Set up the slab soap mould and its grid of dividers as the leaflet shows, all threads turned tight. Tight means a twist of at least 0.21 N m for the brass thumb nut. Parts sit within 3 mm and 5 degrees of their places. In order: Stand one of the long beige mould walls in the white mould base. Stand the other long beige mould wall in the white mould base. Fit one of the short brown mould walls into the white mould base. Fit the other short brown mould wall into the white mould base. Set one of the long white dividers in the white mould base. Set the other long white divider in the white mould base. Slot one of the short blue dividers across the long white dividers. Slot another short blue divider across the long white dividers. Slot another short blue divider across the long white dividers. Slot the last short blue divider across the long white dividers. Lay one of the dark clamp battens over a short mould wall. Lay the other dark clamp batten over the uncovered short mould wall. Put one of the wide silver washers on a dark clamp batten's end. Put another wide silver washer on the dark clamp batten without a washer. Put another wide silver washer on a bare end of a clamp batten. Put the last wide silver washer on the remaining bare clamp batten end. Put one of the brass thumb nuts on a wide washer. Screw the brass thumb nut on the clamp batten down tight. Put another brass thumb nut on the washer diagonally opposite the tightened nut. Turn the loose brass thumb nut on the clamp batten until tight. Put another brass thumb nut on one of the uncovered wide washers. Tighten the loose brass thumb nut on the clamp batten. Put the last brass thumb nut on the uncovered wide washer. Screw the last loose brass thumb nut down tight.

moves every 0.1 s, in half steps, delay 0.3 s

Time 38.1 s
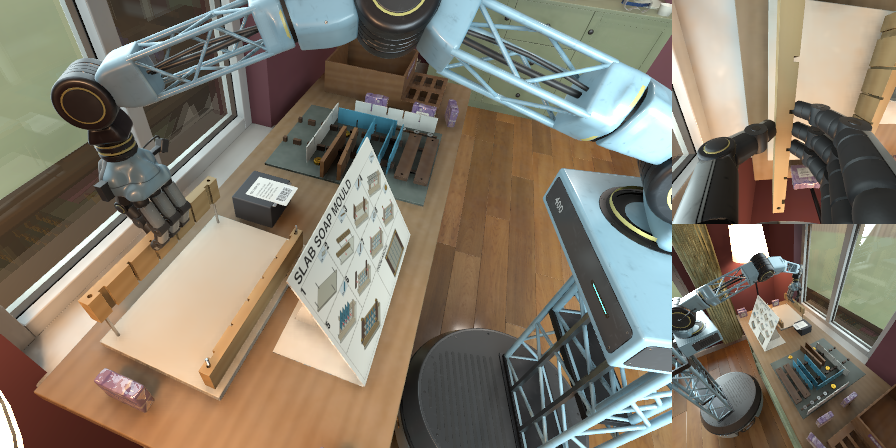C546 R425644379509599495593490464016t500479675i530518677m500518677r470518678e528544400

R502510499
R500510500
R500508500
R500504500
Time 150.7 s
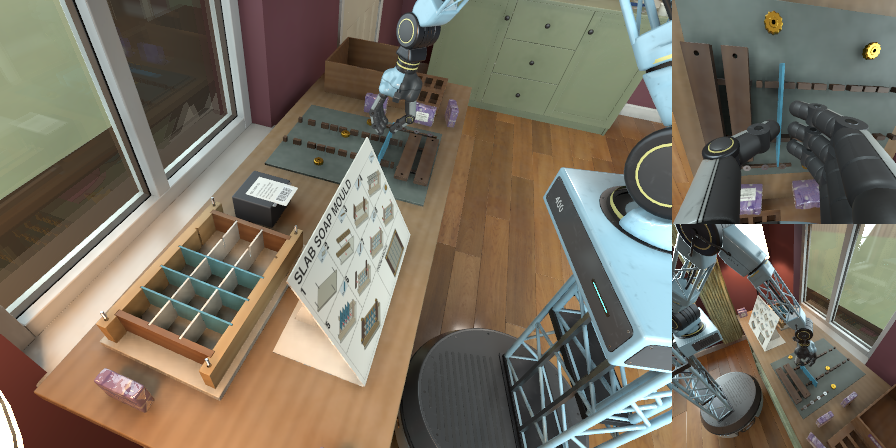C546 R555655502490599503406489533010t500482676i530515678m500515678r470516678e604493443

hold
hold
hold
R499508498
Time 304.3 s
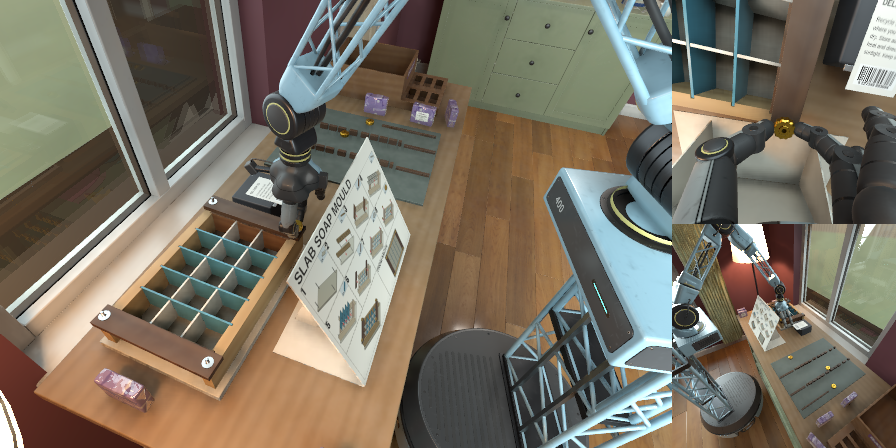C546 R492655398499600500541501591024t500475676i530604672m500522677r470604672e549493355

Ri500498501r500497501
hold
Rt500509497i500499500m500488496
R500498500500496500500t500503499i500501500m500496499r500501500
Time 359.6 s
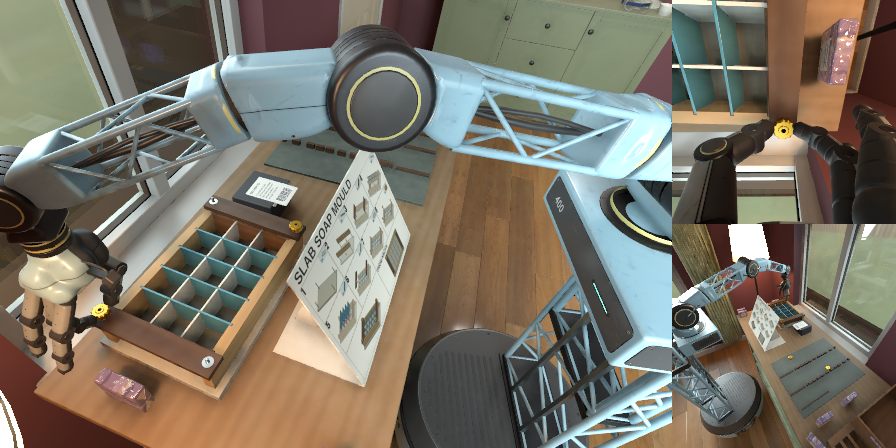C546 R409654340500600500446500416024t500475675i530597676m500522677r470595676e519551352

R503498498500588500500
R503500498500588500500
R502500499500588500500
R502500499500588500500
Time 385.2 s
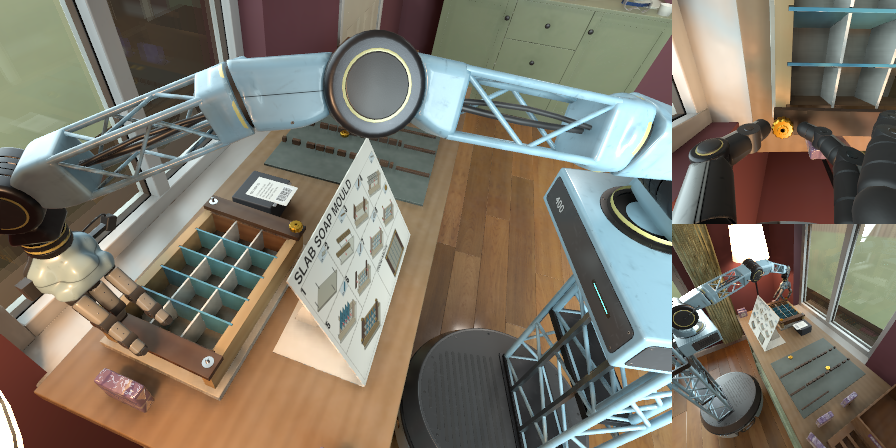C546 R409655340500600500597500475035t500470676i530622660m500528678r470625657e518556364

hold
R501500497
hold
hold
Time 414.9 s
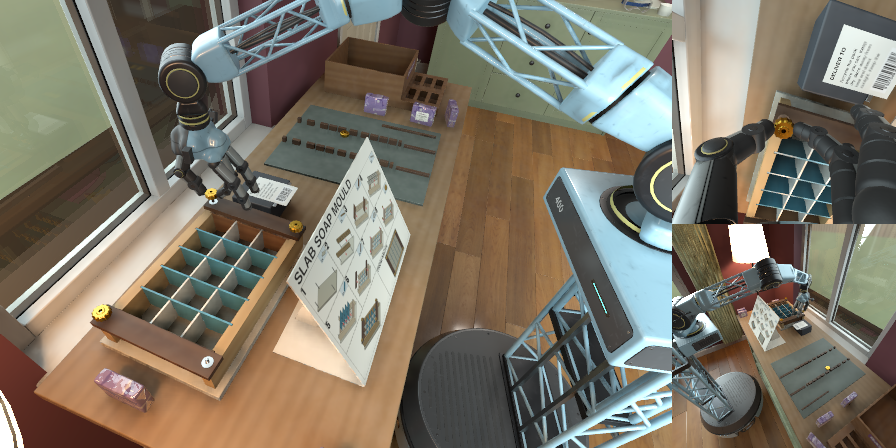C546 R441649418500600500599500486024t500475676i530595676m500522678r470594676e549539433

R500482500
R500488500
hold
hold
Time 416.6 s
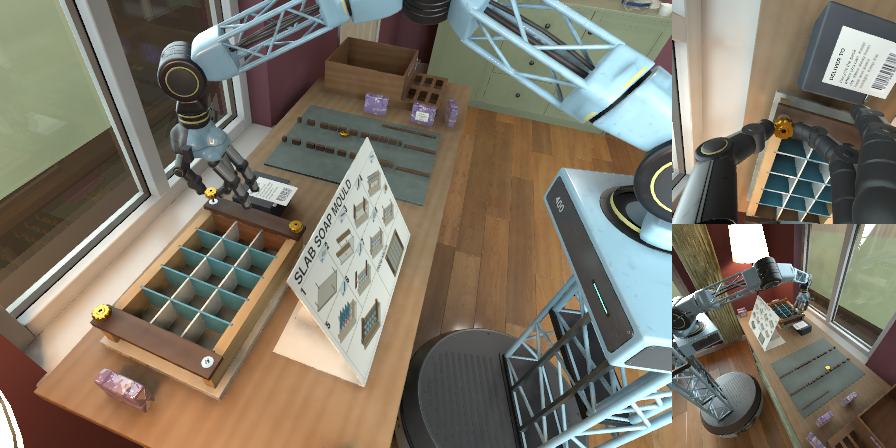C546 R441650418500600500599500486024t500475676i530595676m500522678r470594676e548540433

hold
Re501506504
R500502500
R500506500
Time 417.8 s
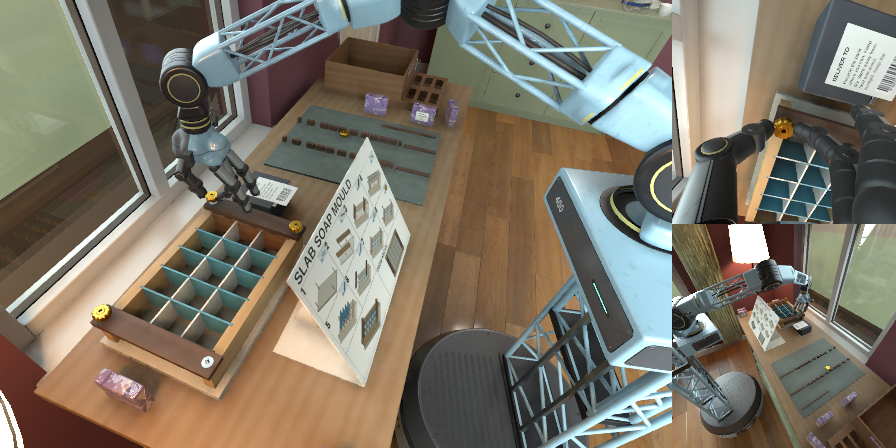C546 R441654418500600500599500486023t500475676i530595676m500522678r470594676e548542434

hold
hold
hold
hold
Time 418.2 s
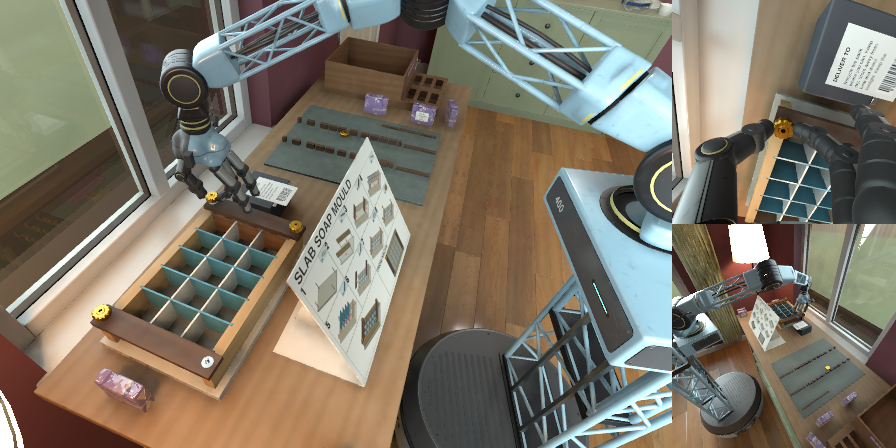C546 R441654418500600500599500486024t500475676i530595676m500521678r470594676e548542434

R502500499498538501500e491466472
R502498499498574501500e484442448
R502498499500590500500
R502498499500592500500
R502498499500592500500t500512496m500485495
R501498497500592500500
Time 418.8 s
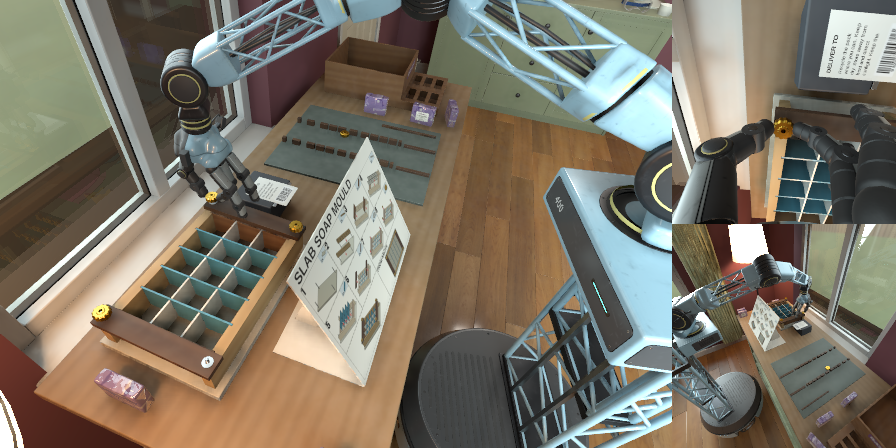C546 R441654418500600500589500454024t500475676i530595676m500521677r470594676e546534426

R501498497500592500500
R501500497498592501500
R501498497498592501500
R501498497499594498500e490488475
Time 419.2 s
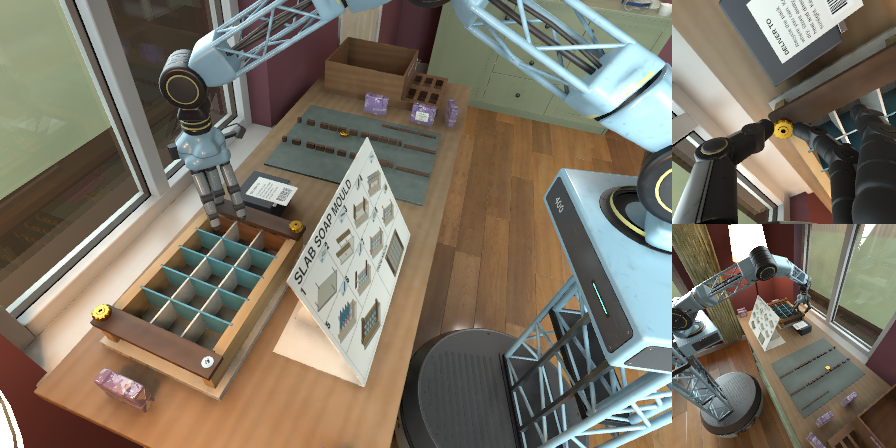C546 R441654418500600500541500409024t500475676i530595676m500522678r470594676e544530420

R501500497499596498500
R501500497500596500500
R501498497500594500500
R501498497500594500500
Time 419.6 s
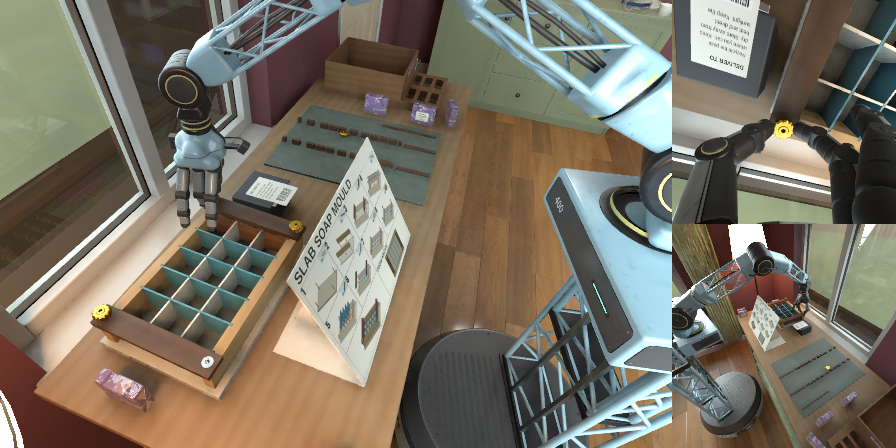C546 R441654418500600500474500403024t500475676i530595676m500522678r470594676e542527415

R501500497498594501500
R501500497498594501500
R499500498499594498500
R499500498499596498500
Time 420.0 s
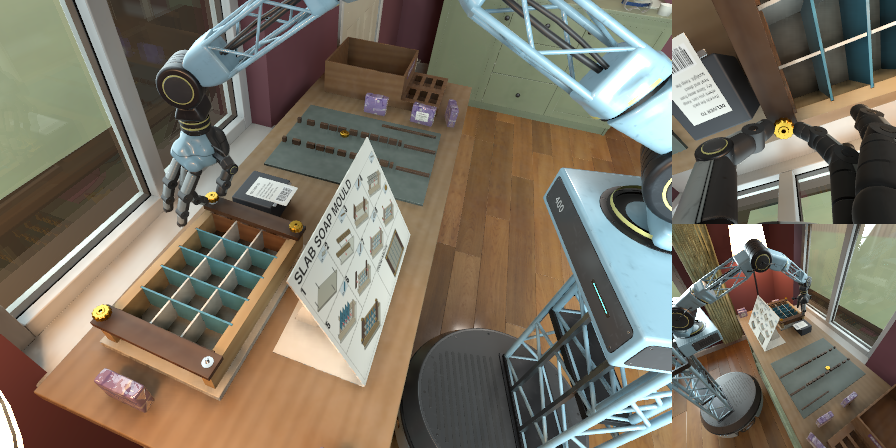C546 R441654418500600500418500442024t500475676i530595676m500522678r470594676e540523407

R499500498500598500500
R499498498500600500500
R499500498500600500500
R499500498500598500500e490498468
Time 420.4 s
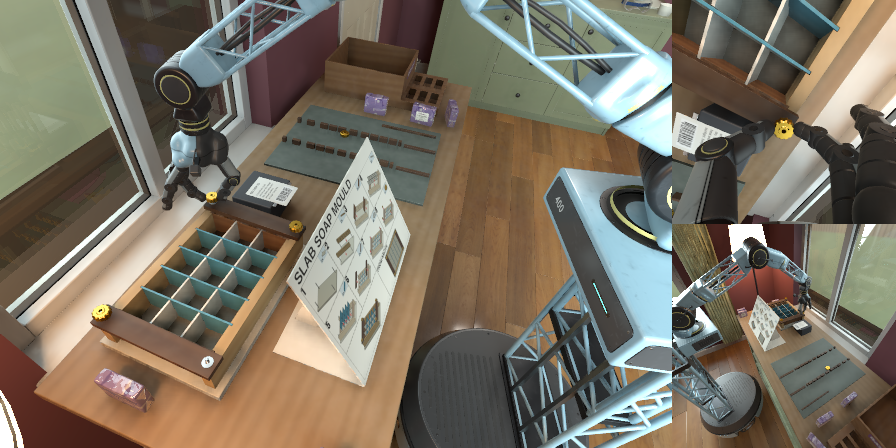C546 R441654418500600500400500508024t500475676i530595676m500522678r470594676e537522400

R499500498498598501500
R500500500498598501500
R500500500500600500500
R500500500499600498500
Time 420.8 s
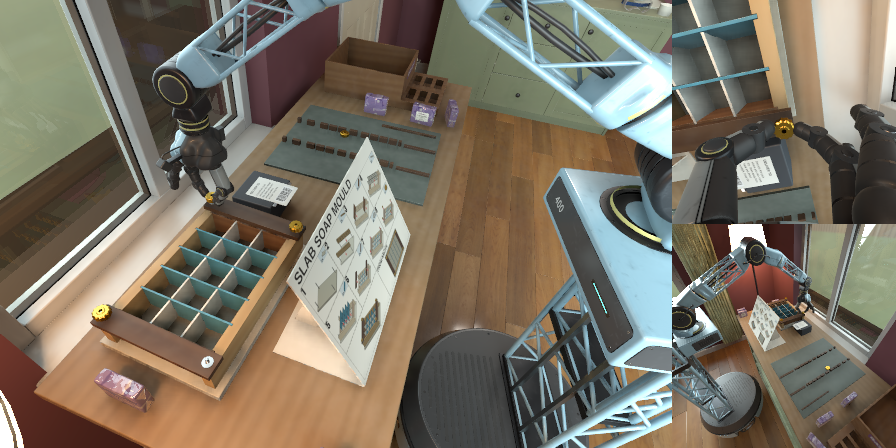C546 R441654418500600500431500572024t500476676i530595676m500522678r470594676e535522393

R500500500499598498500
R500500500500598500500m500482494
R502500499500598500500
R502500499498600501500
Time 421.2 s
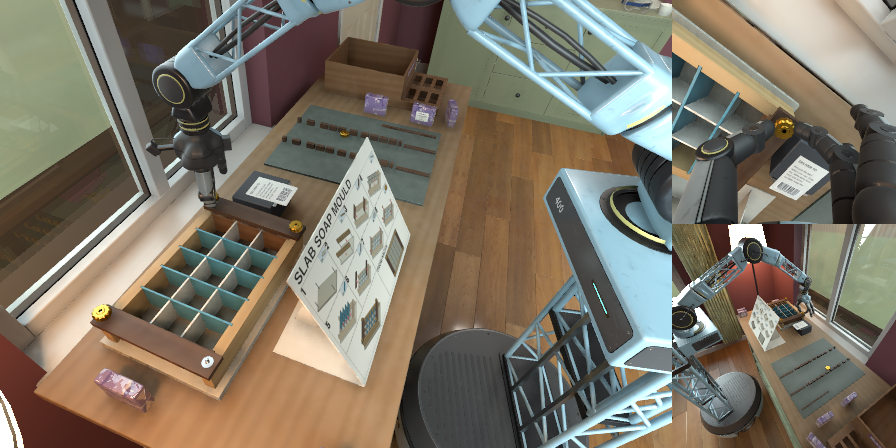C546 R440654418500600500496500600024t500476676i530595676m500523678r470594676e532522385

R502500499498598501500
R502500499500596500500
R502500499499596498500
R502500499499596498500
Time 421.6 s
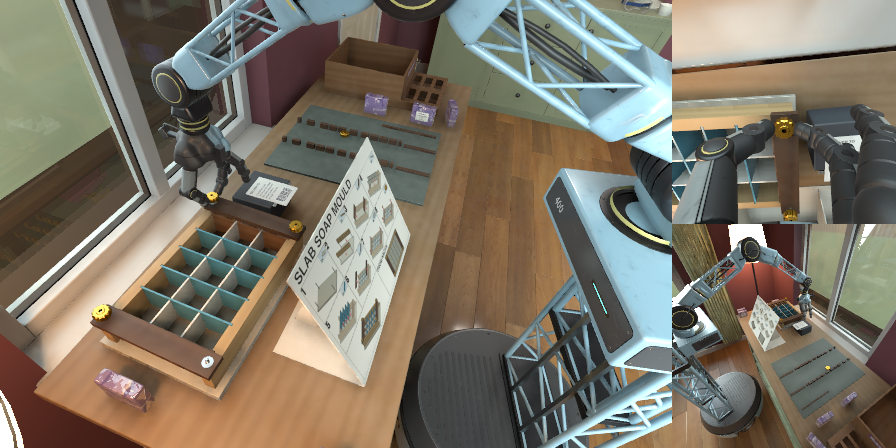C546 R440654419499600500563501577024t500476676i530595676m500523678r470594676e530523377

R503502498500594500500
R503500498500592500500
R503500498500590500500
R502502496500586500500
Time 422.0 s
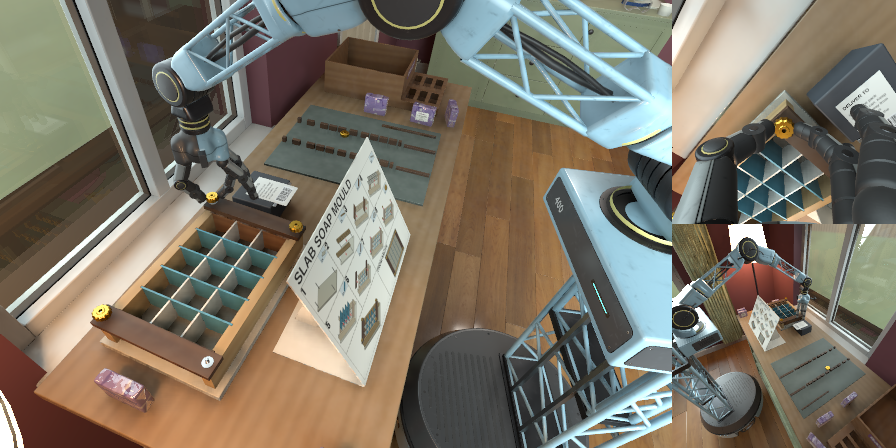C546 R441654419500600500598500519024t500476676i530595676m500522678r470594676e528526370

R502502496500562500500
R501502497500530500500
hold
hold
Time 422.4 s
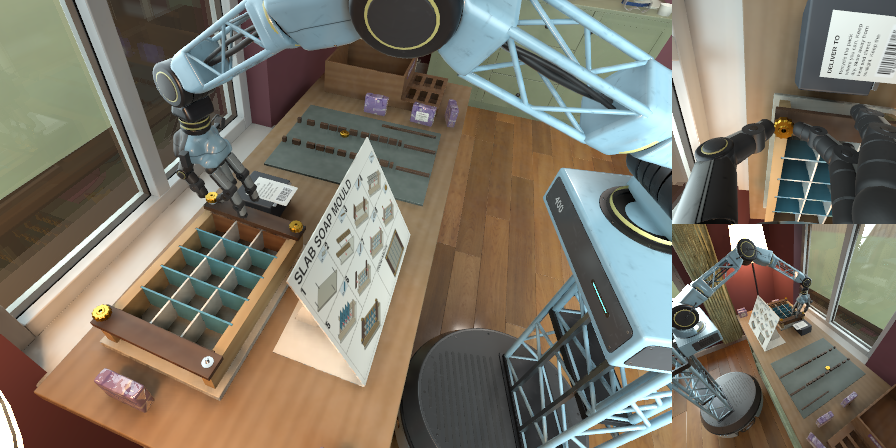C546 R441654419500600500590500457023t500475676i530595676m500522678r470594676e527528364

R500500500500500500500
hold
hold
hold
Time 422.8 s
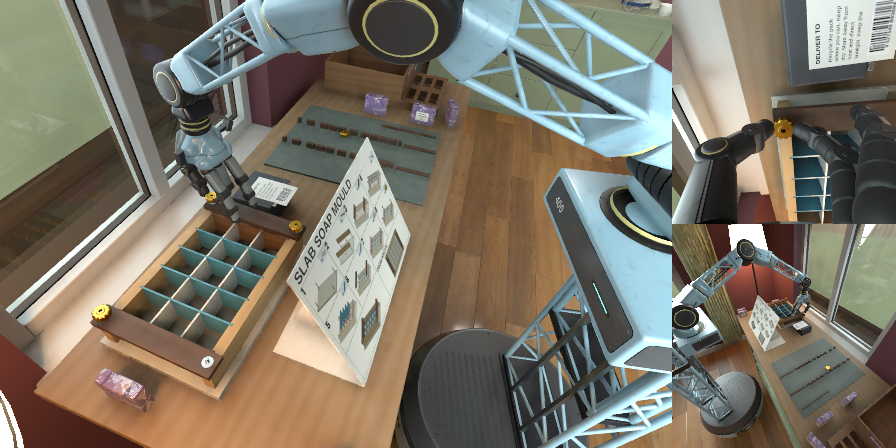C546 R441654419500600500587500450023t500475676i530595676m500522678r470594676e527529363

hold
R501500497500492500500t500507498m500491497
R501502497500482500500t500501500m500499500
R501502497500452500500t500499500m500501500
R501502497500422500500
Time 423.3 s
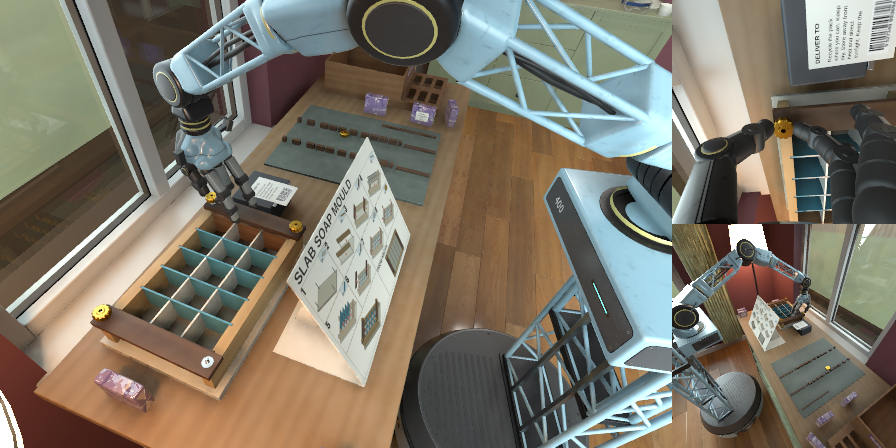C546 R441654419500600500586500450024t500475676i530595676m500522678r470594676e527529363

R500502500500406500500t500499500m500501500
R501500502500404500500m500501500
R501498502500404500500t500496500i500502499m500505500r500502499
R500498500500406500500i500515492r500514493
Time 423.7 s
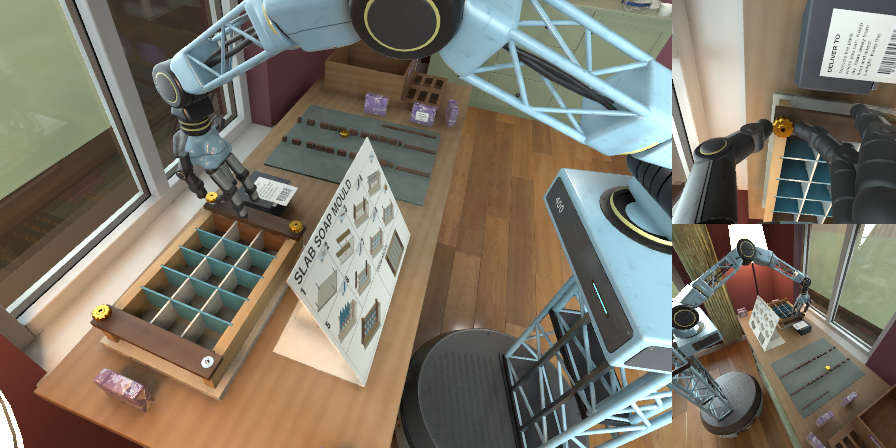C546 R441654418500600500599500487028t500472676i530595676m500523678r470594676e528527367

R500498500500406500500i500519489r500517491
R500500500500404500500t500499500i500522486r500520488
R500500500500402500500i500516489r500515490
R500500500501402502500i500510492r500512491
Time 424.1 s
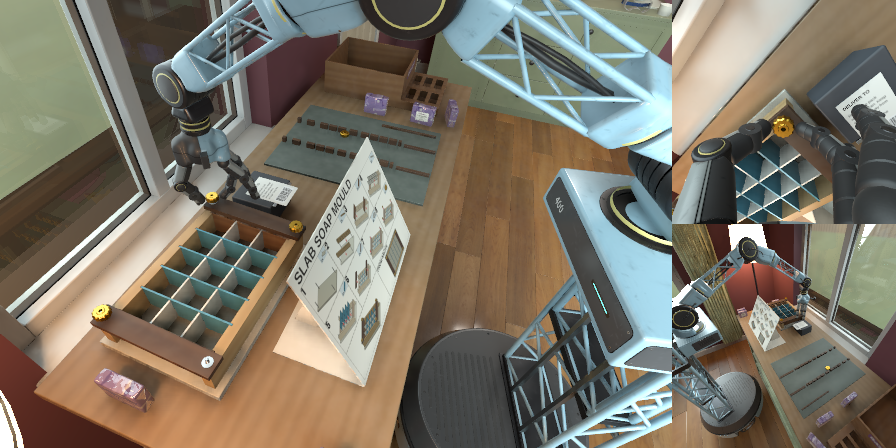C546 R441654418500600500589500546034t500470676i530599674m500527678r470598674e529525372

R500498500501402502500r500508494
R500498500500402500500i500504496r500505496
R501500502500402500500
R500502500500402500500i500505496
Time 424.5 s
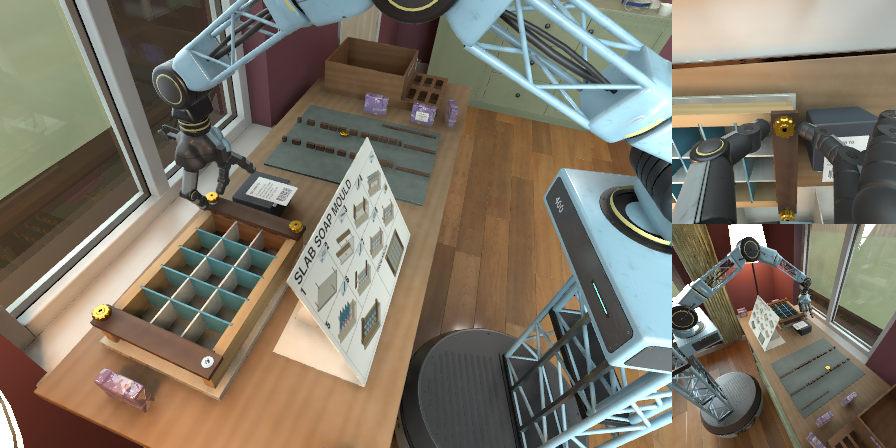C546 R441654418500600500528500596036t500469676i530621660m500528678r470621660e532522381

R500500500500404500500
R500498500500404500500i500503497
R501500502500402500500
R501500502500402500500e515502543
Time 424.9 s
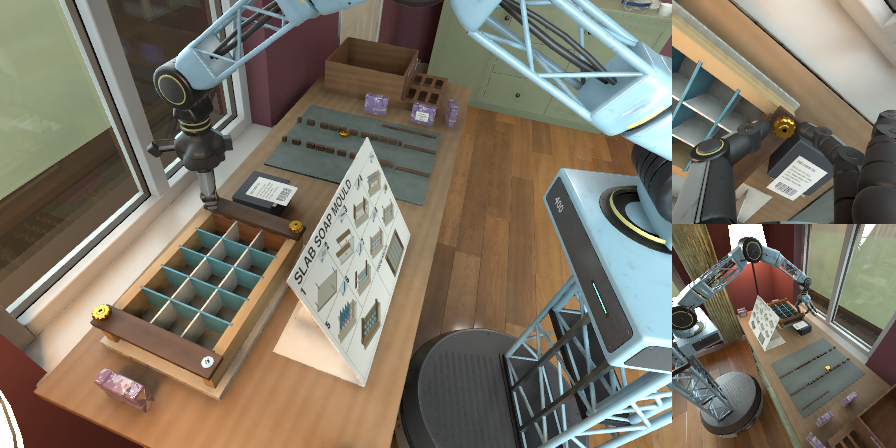C546 R441654418500600500458500591036t500469676i530623658m500528678r470625657e534521389

R500500500502402499500
R500500500502402499500
R502500499500402500500
R500500500500402500500
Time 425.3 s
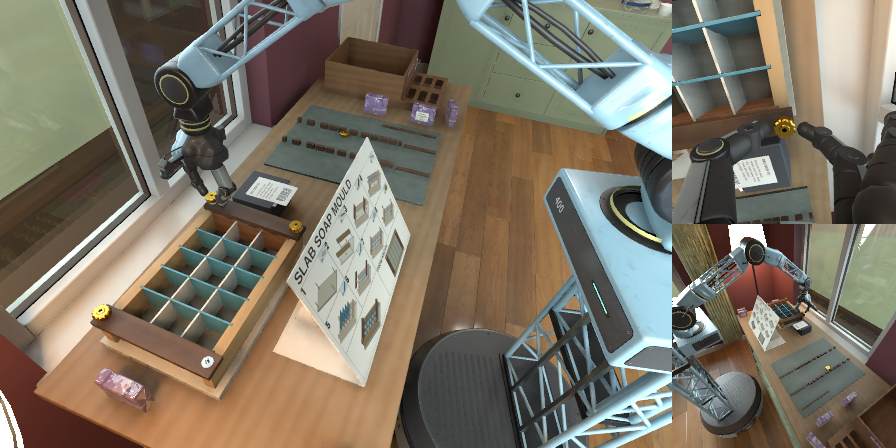C546 R441654418500600500409500541036t500469676i530625657m500528678r470625657e536522397

R501498502500402500500
R500500500500404500500
R500500500500406500500
R500500500500406500500
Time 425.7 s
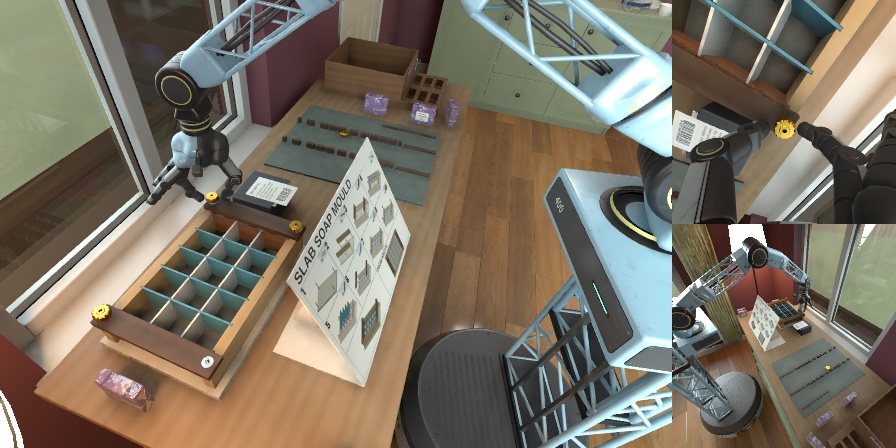C546 R441654418500600500404500471036t500469676i530625657m500528678r470625657e539523404

R499500498500406500500e511516538
R500500500502406499500
R499500503500406500500
R500500500500406500500
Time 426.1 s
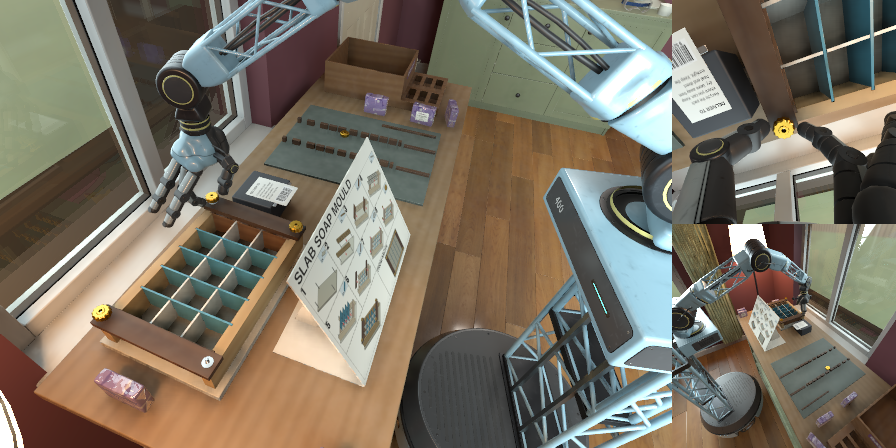C546 R441654418500600500445500416036t500469676i530625657m500528678r470625657e541526412

R501500502501408502500
R499500498501406502500
R500500500500406500500
R500500500502408499500
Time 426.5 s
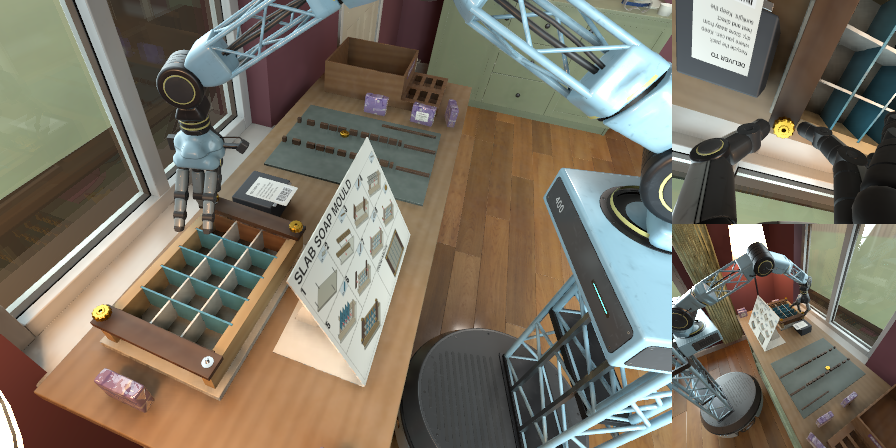C546 R441654418500600500511500401036t500469676i530625657m500528678r470625657e543529418

R501500502502410499500e510522529
R501500497500410500500e517538547
R502502499500408500500e522560565
R501502502500418500500e521568563
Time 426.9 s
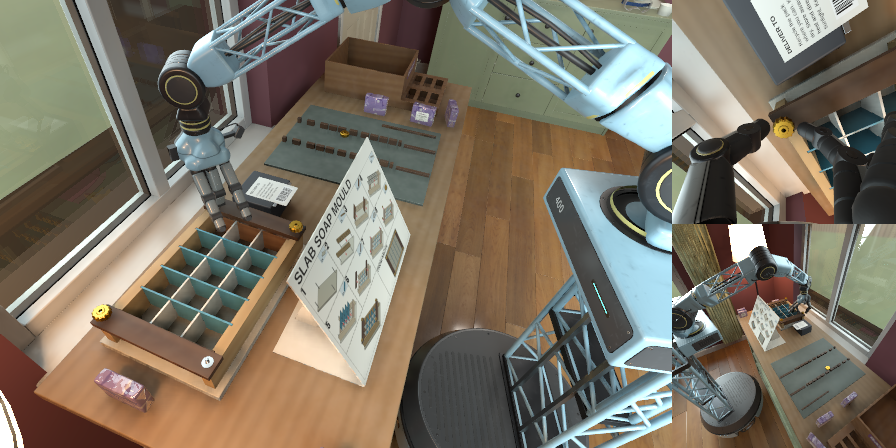C546 R441654418500600500571500430036t500469676i530625657m500528678r470625657e544533424

R498500501500452500500
hold
hold
hold
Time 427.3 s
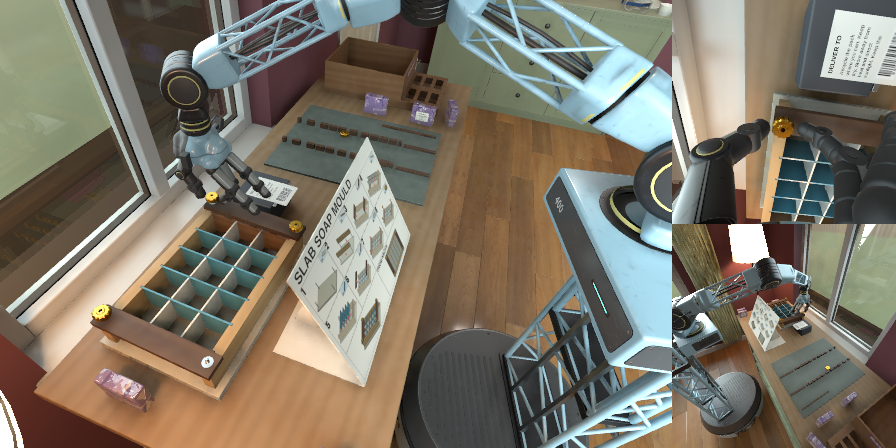C546 R441654418500600500599500484036t500469676i530625657m500528678r470625657e548544435

R501500502500504500500t500504500m500497500
R502500499500512500500t500506500m500494500
R502500499500542500500t500506500e492466474
R502500499500574500500t500506500m500494500e480436441
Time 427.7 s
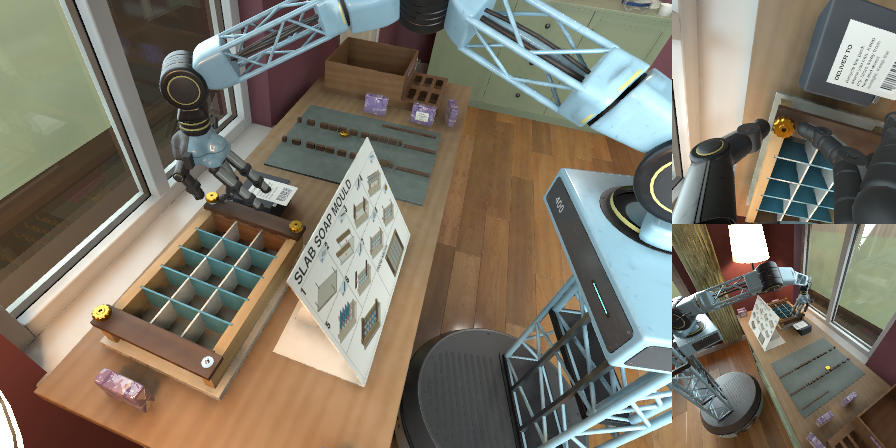C546 R441654418500600500599500485036t500469676i530625657m500528678r470624657e548544434

R499496498500592500500t500501499m500494499e481436436
R500496500500594500500t500504498i500499501m500495498
R501498504500592500500t500509497i500494505m500489496r500497503
R501498502498592501500t500514495i500493506m500484493r500493506
